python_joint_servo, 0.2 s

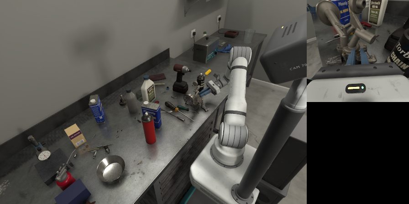R joints 66 49 97 52 89 27, 406 -339 67, 51 79 -35, 84 -54 2, 15. Torso joints 526. Base. Camera -51 585 853, 56 -53 -64, -74 -66 -10
arm.servo_j([1.146, 0.849, 1.698, 0.905, 1.561, 0.473])
arm.gripper.move(0.015)
torso.move(0.526)
base.move(0.000, 0.000, 0.000)

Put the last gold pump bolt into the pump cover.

arm.servo_j([1.165, 0.821, 1.679, 0.889, 1.599, 0.503])
arm.gripper.move(0.019)
